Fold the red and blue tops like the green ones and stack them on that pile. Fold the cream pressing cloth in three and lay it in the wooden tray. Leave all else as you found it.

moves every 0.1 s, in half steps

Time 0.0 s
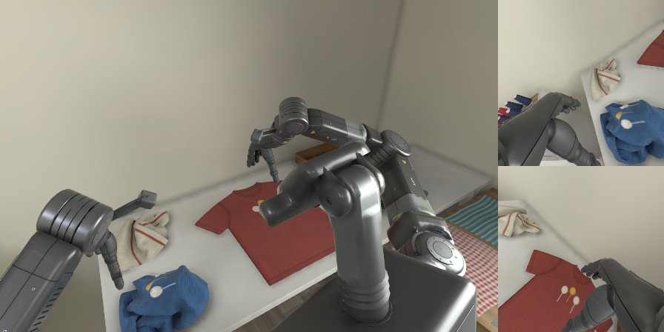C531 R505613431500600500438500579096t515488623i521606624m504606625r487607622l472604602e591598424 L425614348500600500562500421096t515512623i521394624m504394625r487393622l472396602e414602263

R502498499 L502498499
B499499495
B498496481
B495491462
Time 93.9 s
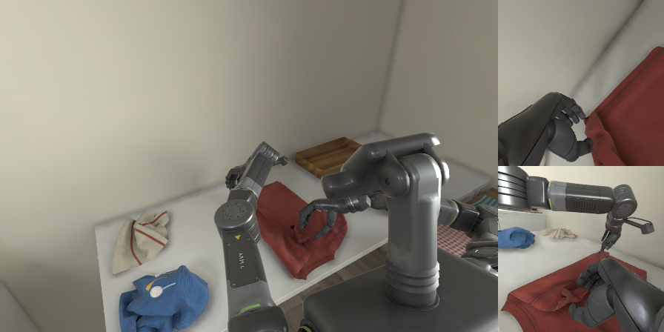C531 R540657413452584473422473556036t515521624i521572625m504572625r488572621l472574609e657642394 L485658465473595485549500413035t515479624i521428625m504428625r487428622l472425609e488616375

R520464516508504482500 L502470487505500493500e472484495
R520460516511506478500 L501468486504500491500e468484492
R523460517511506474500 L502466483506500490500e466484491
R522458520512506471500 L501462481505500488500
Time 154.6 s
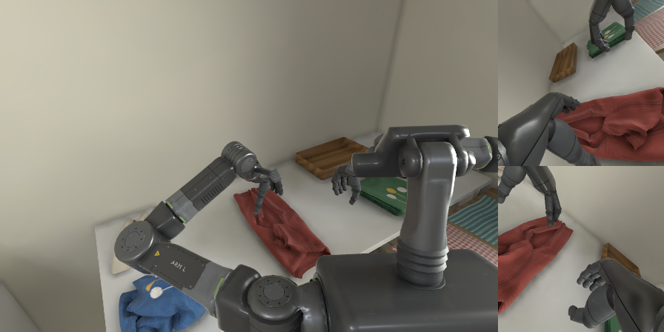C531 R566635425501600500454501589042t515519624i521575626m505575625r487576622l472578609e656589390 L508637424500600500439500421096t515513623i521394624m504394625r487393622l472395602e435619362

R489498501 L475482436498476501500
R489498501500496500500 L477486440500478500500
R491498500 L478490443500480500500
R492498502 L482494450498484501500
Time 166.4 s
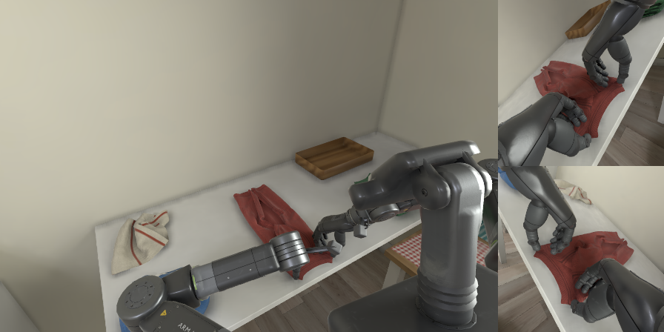C531 R550666399494599492416499554020t515529625i521564626m504564625r487564622l472567609e652610401 L524666382510599501502501400020t515471625i521435625m504436625r487436622l472432610e444632334

Rt500504500i500494500r500495500l500495500 Lt500496500i500505500m500504500r500506500l500506500
Rt500505500i500493500m500496501r500495500l500495500 Lt500495500i500505500m500504500r500506500l500506500
Rt500505500i500493500m500496501r500495500l500495500 L501502497t500495500i500505500m500504501r500506500l501506500
Rt500505500i500492500m500496501r500495500l501495500 Lt500495500i500505500m500504501r500506500l501506500
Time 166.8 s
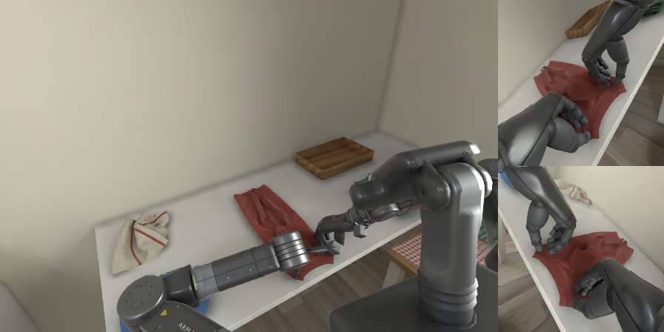C531 R550666399494599492416499554008t515534625i521557626m504558625r487558622l472560609e652610401 L524666382510599501502501400009t515466625i521441626m504440625r487443622l472440610e445632334

Rt500505500i500492499m500495500r500495500l501494500 Lt500494500i500506500m500504501r500506500l500506500
R501506497t500505500i500492498m500495500r500495500l500495500 Lt500494500i500506500m500505500r500506500l500506499
Rt500506500m500495500r500495500l500495500 Lt499494500i500506500m500505500r500506499l500506499
R504504498t500508499m500496500r500494500l500495500 Lt499493500i500507499m500501500l500505500
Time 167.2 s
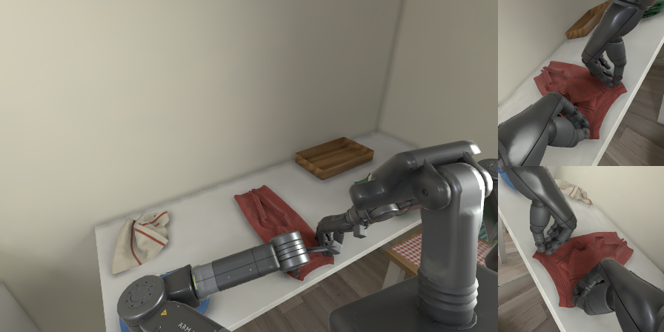C531 R550666399494599492416499554000t515537626i522551626m504552625r487551622l472553609e652610401 L524666382510599501502501400000t516460626i522448626m504445626r487452622l472449609e445632335

R504504498t500511497i499494498m500499500r500495500l500495500 Lt499493499
Rt502525490i498486495m500495498 Lt500491497i499505498m500503499
Rt504537481i497479490m500492495 Lt502475490i498513494m500510497
Rt505541478i496477489m501490495 Lt504462482i497519491m500513495
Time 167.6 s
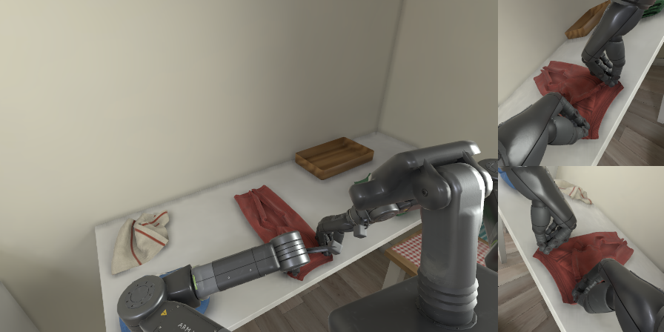C531 R550666399494599492416500554000t515543624i522547625m503553625r487547622l472549609e652610401 L524666382510599501502501400000t513457625i522453624m504449624r487453621l472451610e445632335

Rt505535480i496482490m501490495 Lt506460479i497520490m501512495
Ri497481490
L499502498t507467481
Lt507467482i497519490
R502506499
hold
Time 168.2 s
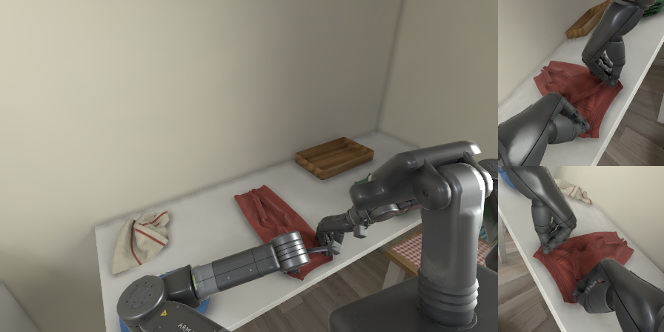C531 R550666399494599492416500554000t514543624i522548625m504553625r487547622l472549609e652610401 L524666382510599501502501400000t513451623i522453625m505449625r487453621l472451610e445632334

hold
R502498499 L500496500
R502492499 L500488500
R501482502498502501500 L498480501
R501474502 L498474501
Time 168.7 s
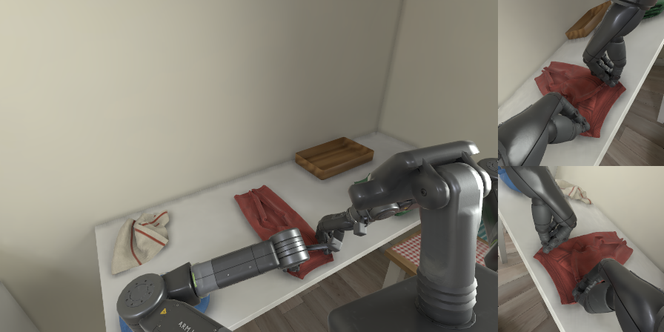C531 R550664399494599491416500555000t514544624i522548625m504554625r487547622l472549609e652610401 L524663383510599500502500400000t513450623i522453625m505448626r487453621l472451610e445631335

R501470502t506534481 L498470501499500498500m499512494
R500470500 L500470500
R498474501 L498474501t507467482
R498478501 L498480501
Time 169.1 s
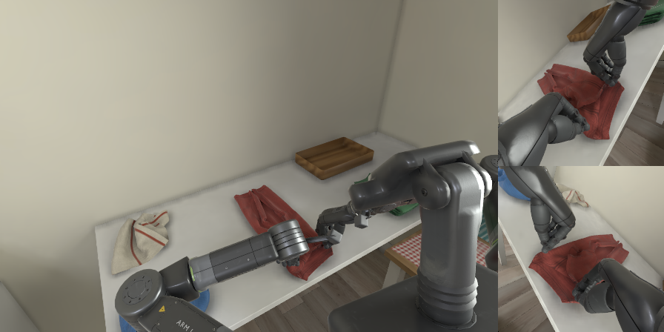C531 R550659400494599491416500555000t514545623i522548625m504554626r487547622l472549609e652607400 L524658383511599500502500400000t512449623i522453624m501450625r487453621l472451610e444628335

hold
Lt503508501i499497501m503500500r500496500l500496500
L502498499
Lt503507501
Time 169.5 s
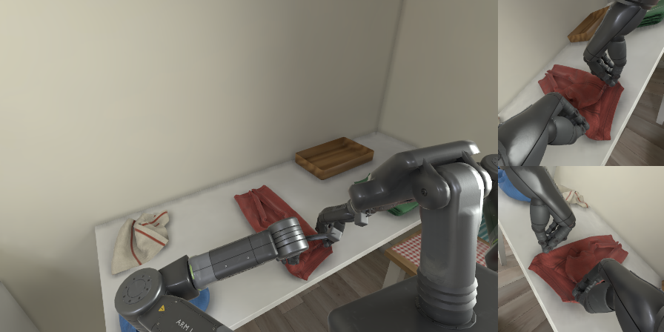C531 R550658400494599491416500555000t514545623i522548625m504555626r487547622l472549609e652607400 L524658383511599500502500400000t512453623i521452625m504448626r487450621l472447609e445627336

R501498497 Lt503498499i500501500m501502499
Lt502496498i501502499m500503499
Lt502502500i501498501m499501500
Lt501503500i501498501
hold
Lt501502500i501498501
Lt500502500m500499500
Li501497501
hold
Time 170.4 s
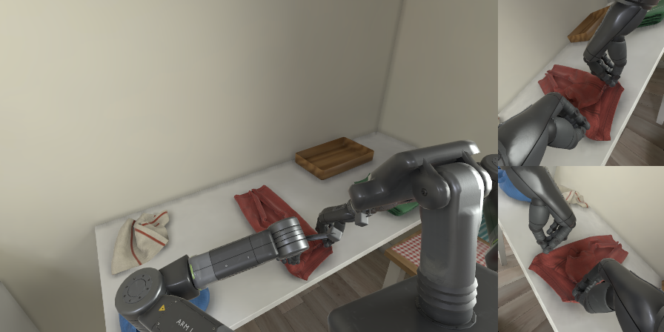C531 R550658400494599491416500555000t514545623i522548625m504555626r487547622l472549609e652607400 L524658383511599500502500400000t512454622i523451625m503448626r487449621l472447610e445627336

Li502497501m499500500
Lt500506501i501494502m499496501r500496501l500496500
Lt500516501i502486502m499486502r500491500l500492500
Lt499523501i500481501m500482501r500481501l500486500
Lt500519501i501483500m501487499r500485500l500485500
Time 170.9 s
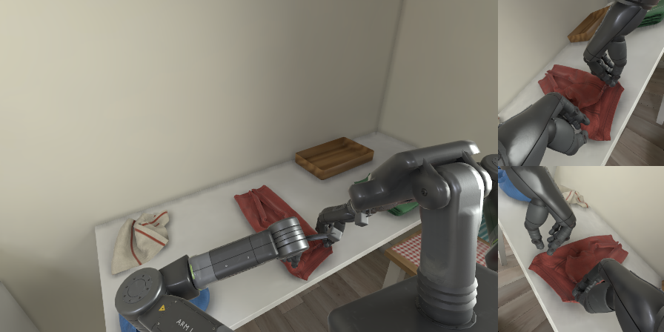C531 R550658400494599491416500555000t514545623i522548625m504555626r487547622l472549609e652607400 L524658383511599500502500400014t512468623i525439628m502436627r487440622l472439610e445627336

Li499488499m502492498
Lt502504500i498495498r500496500l501494500
Lt502500501m501498500r500498500
Li498501499
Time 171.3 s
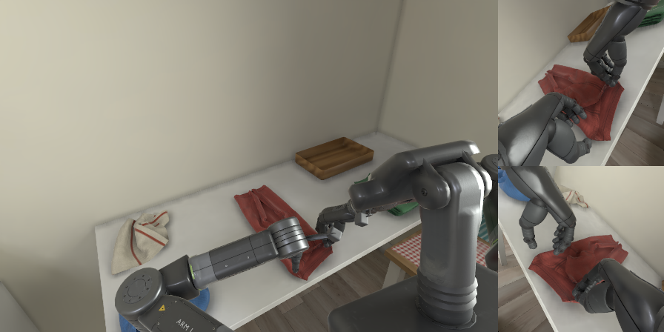C531 R550658400494599491416500555000t514545623i522548625m504555626r487547622l472549609e652607400 L524658383511599500502500400034t513478623i523429626m503429626r487429622l473428610e445627336

hold
Lm500501500
hold
Lt501499500i499501499m500501499
L505498502501502506500
L511500508504504512500
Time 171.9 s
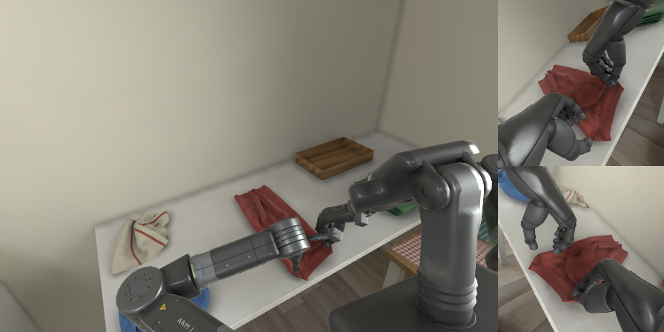C531 R550658400494599491416500555000t514545623i522548625m504555626r487547622l472549609e652607400 L524658384509600500501500400032t515477624i521430625m504430625r487429622l473428610e445627336

L514502508507504517500
L513506507507504517500
L508510502504504512500
L504516500
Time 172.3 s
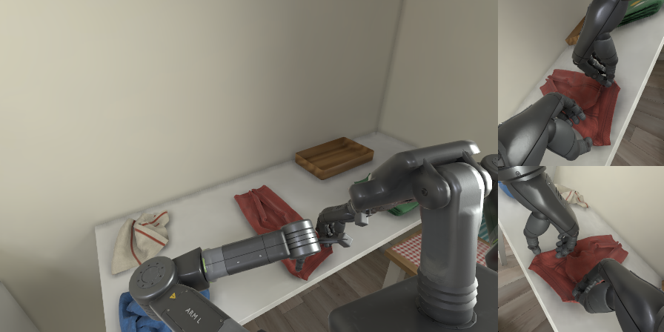C531 R550658400494599491416500555000t514545623i522548625m504555626r487547622l472549609e652607400 L526659385500600503499503400032t515477624i521430625m504430625r487429622l473428610e449626342

L501520497
L501524497
L499524498
L499520498
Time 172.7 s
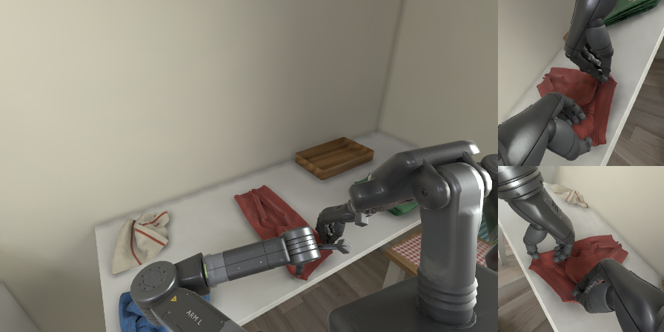C531 R550658400494599491416500555000t514545623i522548625m504555626r487547622l472549609e652607400 L526664385500600503498503400032t515477624i521430625m504430625r487429622l473428610e449629341

L499512498
hold
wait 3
L499500498
L499502498
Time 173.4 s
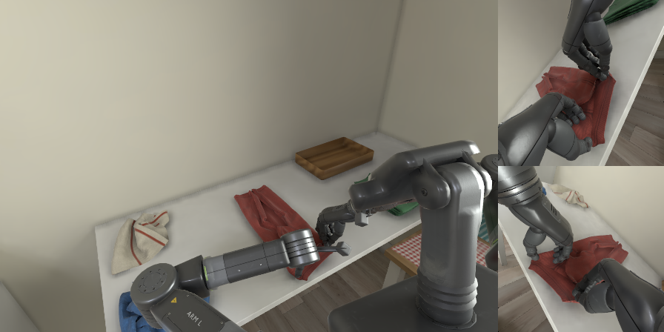C531 R550658400494599491416500555000t514545623i522548625m504555626r487547622l472549609e652607400 L526665385500600504498504400031t515477624i521430625m504430625r487429622l473428610e449630341

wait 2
L501500497
L501502497
Li500499501m501500501
hold
Lr501500500
Lt501501500
Lt501499500i500503500m500503500r500503500l500501500
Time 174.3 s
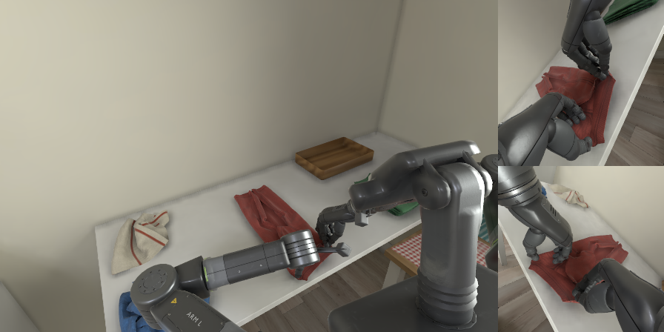C531 R550658400494599491416500555000t514545623i522548625m504555626r487547622l472549609e652607400 L526666385500600504498504400031t515476624i521430626m504430626r488429622l473428610e449631341

Lt500496501i500506500m500506500r500505500l500504500
Li500506500r500505500
Lt500495500i500507500m500506500r500506500l500505500
Lt500493500i500507500m500506500r500505500l500505500
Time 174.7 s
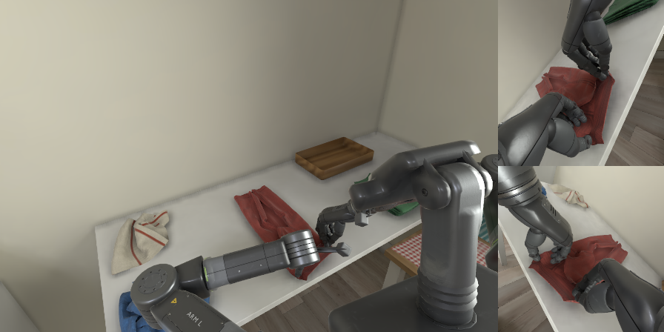C531 R550658400494599491416500555000t513545623i522548625m504555626r487547622l472549609e652607400 L526666385500600504498504400021t515473625i521437626m504436626r488435622l473433610e449631341

Lt500493499i500507499m500506499r500506500l500506500
L499504498i500507499m500506499r500506500l500506499
Lt500494500i500507500m500506500r500506500l500506499
L499502498t500495500i500505500r500506500l500506500
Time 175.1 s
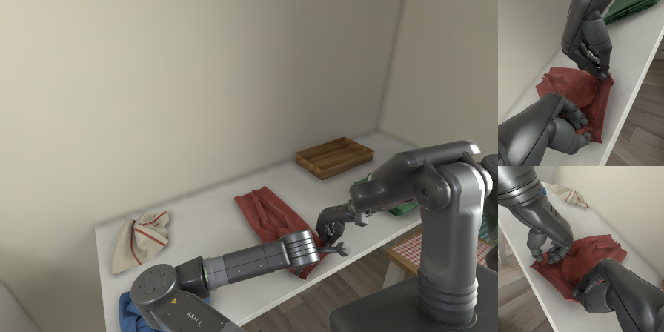C531 R550658400494599491416500555000t513545623i522548625m503555626r487547622l472549609e652607400 L526666385500600504498504400009t515467625i521444626m504442626r488442622l472440609e449631341

Lt500495500i500506500m500505500r500506500
Lt500493499i500507498m500506499r500506500l500505500
Lt499493499i500508498m500506499r500506499l500506500
Lt499493499m500506499r500506499
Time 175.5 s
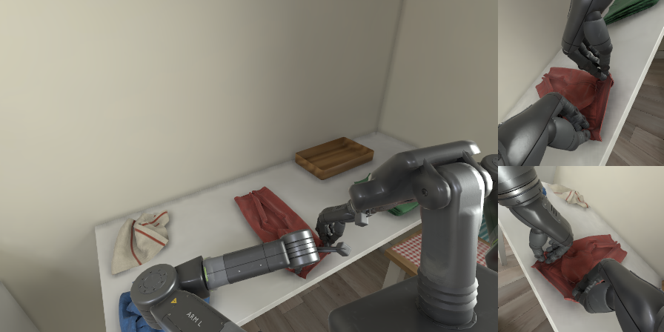C531 R550658400494599491416500555000t513545623i522548625m503555626r487547622l472549609e652607400 L526666385500600504498504400001t516464625i521449626m504447625r488450622l472447609e449631341

Lt499497499m500505500l500505500
L501502497m500505500
Lt500491497m500501499
Lt502477492i499510496m500504497
Lt504464484i498517492m501507495
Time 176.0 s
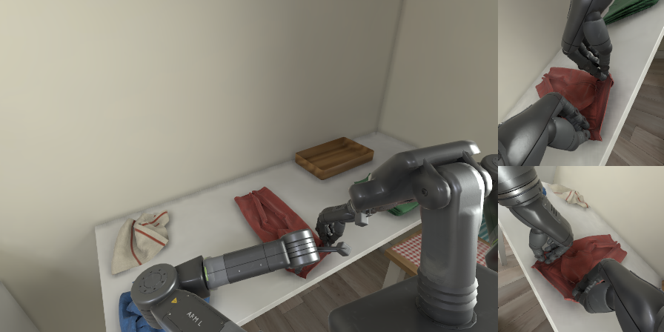C531 R550658400494599491416500555000t513545623i522548625m503555626r487547622l472549609e652607400 L526666385500600504498504400000t515463625i522450626m504450625r488453621l472451609e449631341

Lt505461480i497520490m501509495
hold
Lt505463480
L499502498
hold
Lt505463480i497522489
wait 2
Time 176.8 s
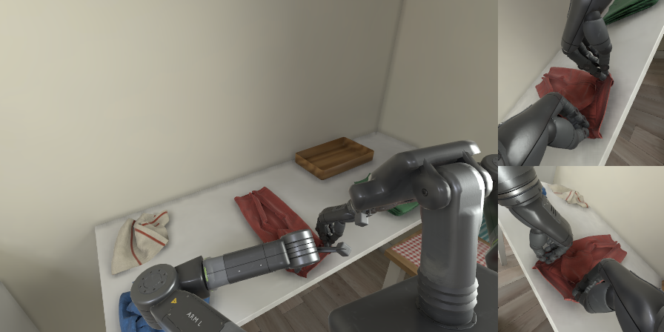C531 R550658400494599491416500555000t513545623i522548625m503555626r487547622l472549609e652607400 L526666385500600504498504400000t515460624i522448626m505450625r488453621l472451609e449631341

R500496500 L497492499m500510495
R498494501502500499500 L496484500498500496500
R499490503 L495474503497498495500i497523489
R499488503504498498500 L495470503497498495500
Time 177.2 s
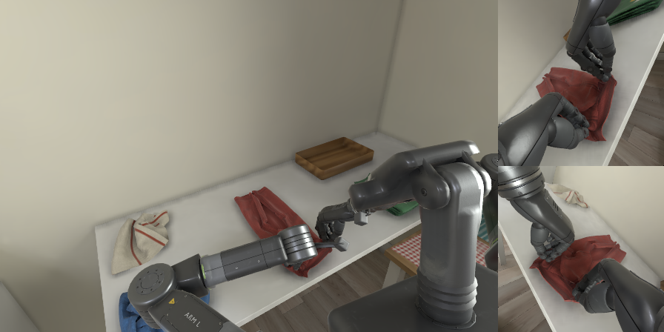C531 R550657400494599492416500555000t513545623i522548625m503555626r487547622l472549609e652606400 L525663386502600502499502400000t515459624i522448626m505449625r488453621l472451609e448629340

R499486503 L493468504497500495500
R498484505503500496500 L491466505497500495500
R497480506 L490462507497500495500
R494476510504500498500 L491458509497500495500
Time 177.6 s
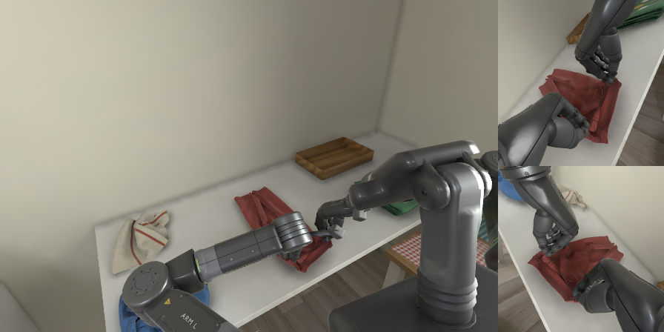C531 R550654402496600493416501554000t513545623i522548625m503555626r487547622l472549609e651605400 L524656387506600500499500400000t515458624i522450625m505449625r488453621l472451609e447626339

R493470513 L491456512
R492464515 L490456515
R492460518e488478499 L489454517
R490460519 L487456518
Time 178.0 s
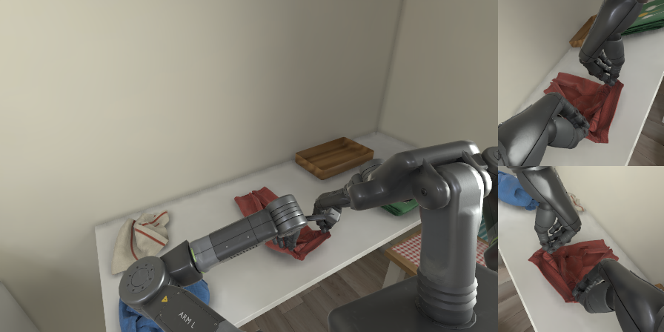C531 R548647405496600494416500554000t513545623i522548625m503555626r487547622l472549609e650602400 L522648390507600499499499400000t515458624i522450625m505449625r488453621l472451609e447622339

R488458525 L486456521e497474499
R488462525 L486460521
R488464525 L486462524
R487468523 L486468524
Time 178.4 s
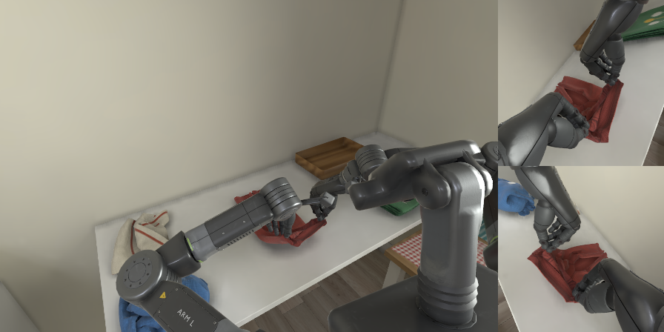C531 R546641410496600494416500554000t513545623i522548625m503555626r487547622l472549609e647598401 L519641394507600499499499400000t515458624i522450625m505449625r488453621l472451609e447618339

R487470523 L487470526
R487474523 L489474522
R489476522 L491478521
R491478521 L490480519
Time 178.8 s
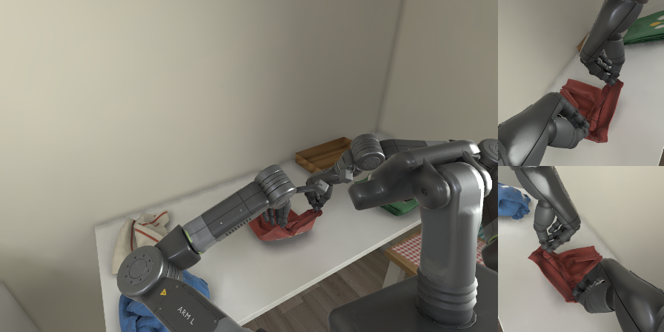C531 R543636415496600494416500554000t513545623i522548625m503555626r487547622l472549609e645597401 L517636400506600499499499400000t515458624i522450625m505449625r488453621l472451609e447616340

R492480518 L490482519
R491484516 L491482516
R494490510
hold
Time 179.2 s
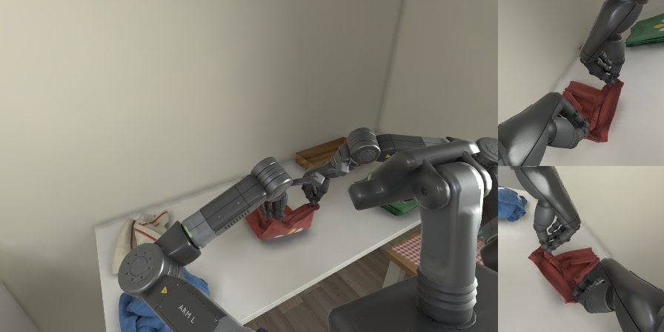C531 R542633418496600494416500554000t513545623i522548625m503555626r487547622l472549609e642596402 L515634403507600499499499400000t515458624i522450625m505449625r488453621l472451609e448614341

L499498498
hold
hold
B503500500
B513502500
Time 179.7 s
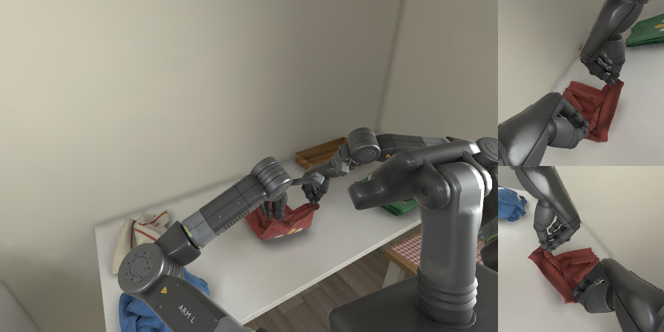C531 R542633418496600494416500554000t513545623i522548625m503555626r487547622l472549609e642596402 L515633403506600500499500400000t515458624i522450625m505449625r488453621l472451609e448614341

R500498500 B527504500
B540506500
B547506500
B547506499
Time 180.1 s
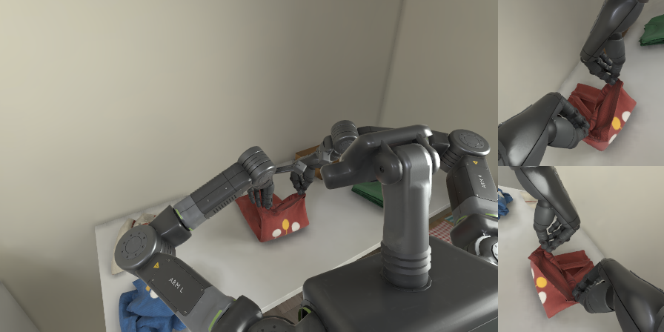C531 R533634435496600494416500554000t513545623i522548625m503555626r487547622l472549609e635596416 L506634419507600499499499400000t515458624i522450625m505449625r488453621l472451609e441615355

B541505499
B531504500
B517503500
hold
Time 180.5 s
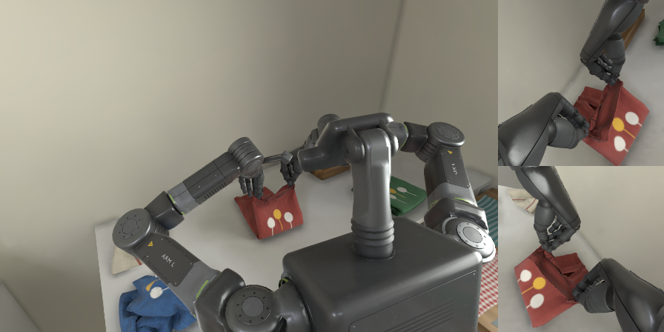C531 R528634445496600494416500554000t513545623i522548625m503555626r487547622l472549609e629596428 L501634429507600499499499400000t515458624i522450625m505449625r488453621l472451609e434614367

hold
hold
hold
hold
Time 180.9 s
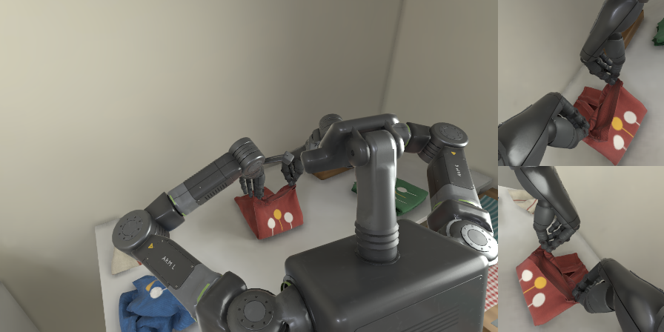C531 R529633443496600494416500554000t513545623i522548625m503555626r487547622l472549609e629596427 L502634428506600500499500400000t515458624i522451625m505449625r488453621l472451609e434614367

hold
hold
hold
hold
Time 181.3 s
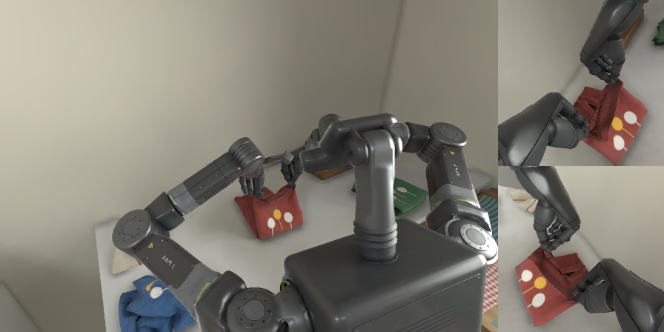C531 R528633444496600494416500554000t513545623i522548625m503555626r487547622l472549609e629596428 L501634429506600499499500400000t515458624i522451625m505449625r488453621l472451609e434614367

hold
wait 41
R495498507497502499500 L497498506497502499500
R489498517494506497500 L492498515495504496500
R487500526493508495500 L487500523494504494500
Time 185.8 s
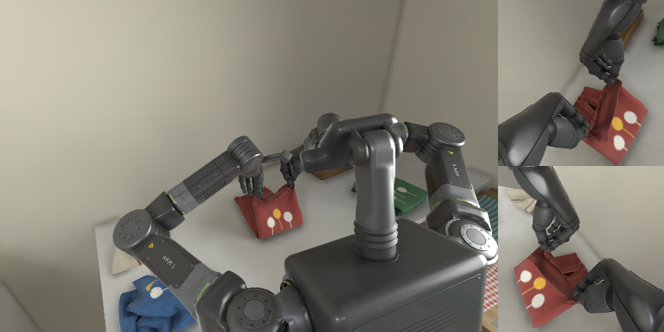C531 R527633445497600492417502556000t513545623i522548625m503555626r487547622l472549609e627596428 L501634430507600498498498400000t515458624i522451625m505449625r488453621l472451609e434615367

R485502526493508495500 L486502524493504495500
R484504529491508496500 L486504524493504495500
R485504531491510496500 L487504527493506495500
R482506535490510494500 L487506530492506493500
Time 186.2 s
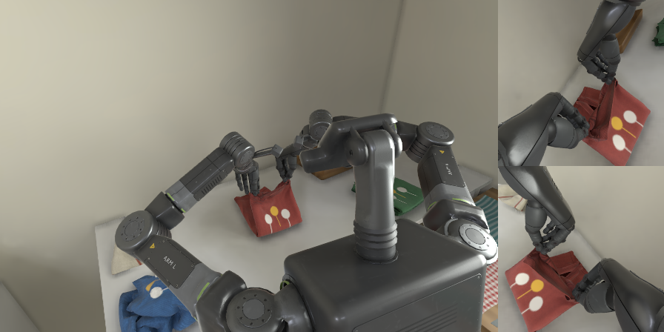C531 R525634450499599487420507559000t513545623i522548625m503555626r487547622l472549609e621596430 L498635434511599493495494400000t514458624i522451625m505449625r488453621l472451609e435616368

R482508537490510494500 L483508532490506494500
R480512538487512493500 L481512533489506492500
R479512541487514493500 L481514536488508491500
R477514542486514492500 L480516538488508491500
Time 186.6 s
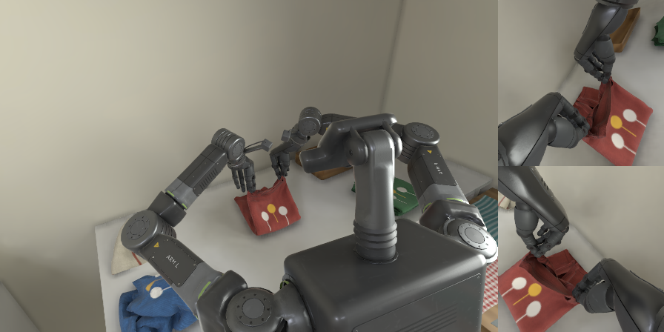C531 R521636458502598479425516564000t513545623i522548625m503555626r487547622l472549609e613597432 L495637441515598485490486401000t514457623i521452625m504449625r488453621l472451609e437618370

R478518544485516490500 L481518540487508489500
R480524543485516490500 L481524540485508490500
R480528543485516490500 L480530538484510488500
R483532539484516488500 L481534536485510490500
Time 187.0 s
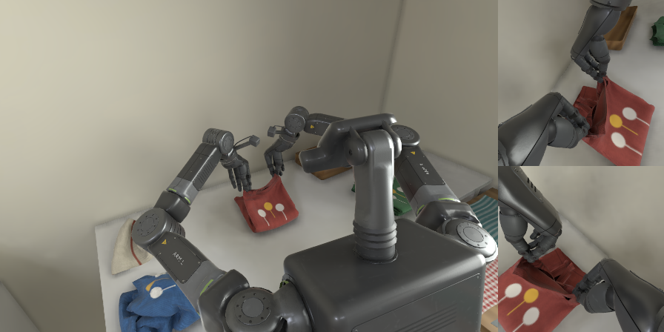C531 R516641467506594467435529570000t513545623i522548625m503555626r487547622l472549609e601599433 L491642449522594473482477404000t514456623i521452625m504448625r488453621l472451609e442620375

R483532536484514488500 L482534535487508489500
R485532531487512489500 L485532531488508491500
R485532526489508492500 L487530526490506490500
R487530523490506494500 L487526523491506491500
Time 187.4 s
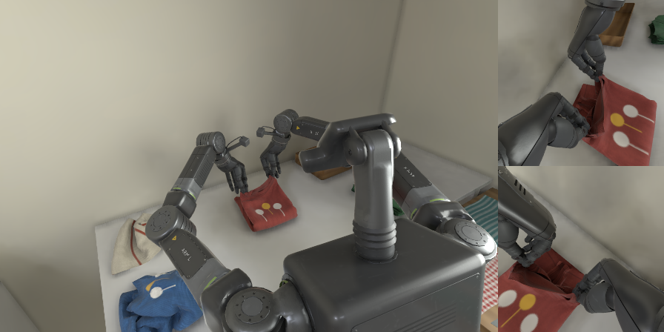C531 R514647473510590458442540571000t513545623i522548625m503555626r487547622l472549609e587602432 L488648455526590464475470408000t514456623i521452625m504448626r488453621l472451609e447622380

R491528521491504496500 L490524519492504493500
R492524518492502498500 L492522518493504495500
R492522515494500497500 L494522515495504496500
R490514515e419526473 L495522512495504496500
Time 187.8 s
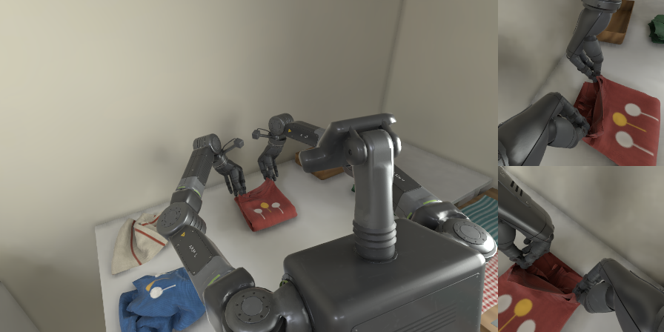C531 R511653477511587452445546570000t513545623i522548625m503555626r487547622l472549609e576607430 L486653459529586458471466410000t514456623i521452625m504448626r488453621l472451609e453623383

R495518507496500497500e419530471 L496518509495504496500
R502520499495500498500e445524478 L496510505t506467482
R506516494496500497500e471514488
R506502494e489504497
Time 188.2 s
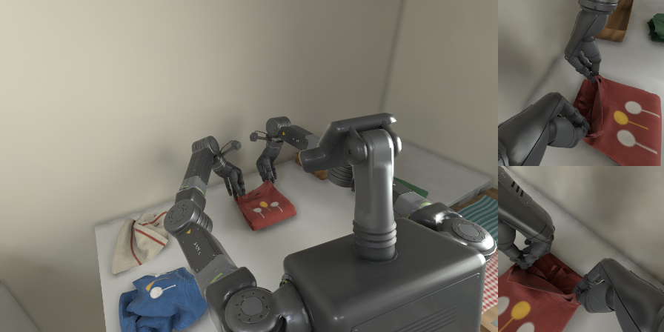C531 R510657479513585448446550568000t513546623i522548625m503555626r487547622l472549609e566611426 L485657461531584455468465412000t514456623i521452625m504448626r488453621l472451609e456623385

Re495500498
hold
hold
hold
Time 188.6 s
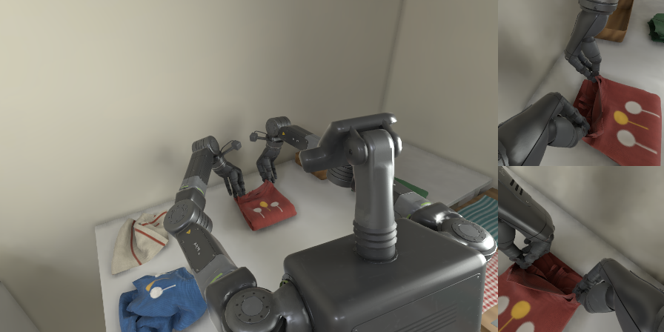C531 R510657479513585449446549568000t513546623i522548625m503555626r487547622l472549609e566611426 L485657461531584455468465412000t514456623i522452625m504448626r488453621l472451609e456623385

hold
hold
R505496493 L504496495
R505496493
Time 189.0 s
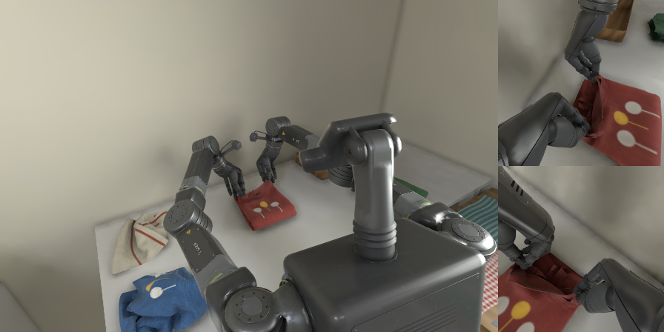C531 R510657479513585449446549568000t513546623i522548625m503555626r487547622l472549609e566611426 L485657461530584455468465412000t514456623i522452625m504448626r488453621l472451609e456623385

hold
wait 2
Rt506527485i497484492m501490495r500502500l500502500 Lt505472485i498516492m500509495r500498501l500499500
Rt503509495i499498498m501499497r499510501l499507501 Lt503491495i499501498m500499498r499491501l499493501
Rt502486501i501516502m501510499r500515500l499518501 Lt501513501i500487501m500489500r499479502l499482501
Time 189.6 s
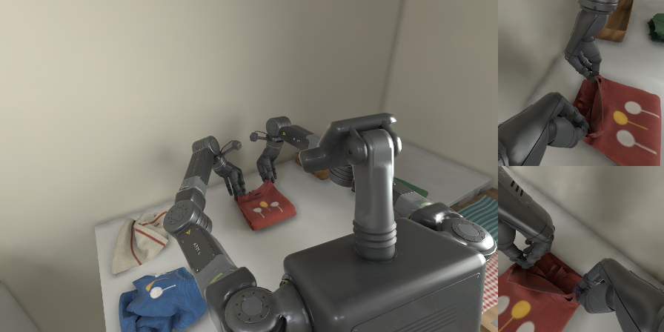C531 R510657479513585449446549568000t514546622i522550625m504556625r487553622l471553610e567611427 L485657461531584455468465412000t514455623i521449625m503446625r487448622l471447610e456623385

Rt501477502i500518501m501512499r500517500l500518500 Lt501520501i501481500m501489499r500484500l500481500
Rt502476502i500518501m500514500r501511499l501513499 Lt501523502i500482500m501485500r501491499
Rt500487500i499510499m500508500r500509500l501506499 Lt500512501i500489500m500491500r501494499l501493499
Rt500497500i499504499m500503500r500505500l501504499 Li500497500
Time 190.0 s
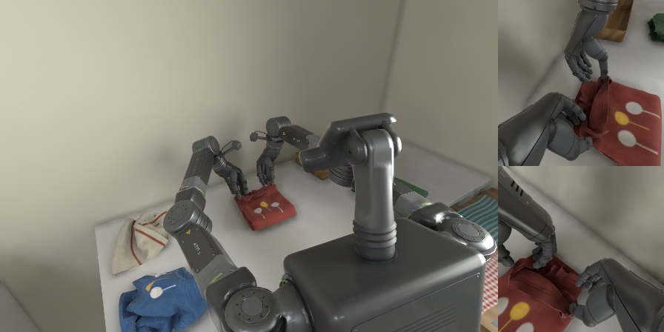C531 R510657479513585449446549568031t515523624i522568626m504570625r488567622l472569609e567611427 L485657461530584455468465412030t515476624i521431625m504431625r488434622l472430610e456623385

hold
Lt500499500
Rt500501500
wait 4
R504494498501500502500 L498492501503500501500
